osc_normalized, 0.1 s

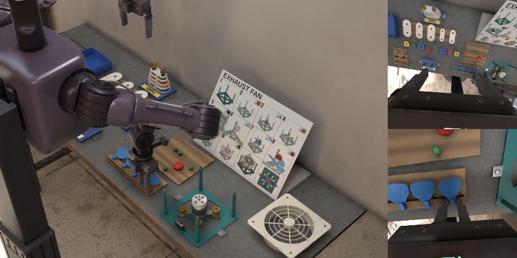R 297 -110 39, -3 0 -100, -9 -100 0, 21. L 510 116 467, 0 0 -100, 0 -100 0, 110. Base. Camera -576 -1173 1452, 55 52 -65, 68 -73 -1

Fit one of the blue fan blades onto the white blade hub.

[0.000, 0.000, 0.000, 0.000, 0.000, 0.000, 1.00, 0.000, 0.000, 0.000, 0.000, 0.000, 0.000, -1.00, 0.000, 0.000, 0.000]
